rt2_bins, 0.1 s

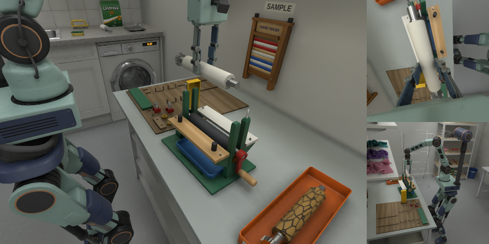R 473 -137 318, 1 1 -100, -100 -10 -1, 43. Base. Camera 121 -639 519, 41 72 -56, 88 -48 1

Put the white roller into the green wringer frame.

0 127 116 120 128 128 128 193 128 128 128
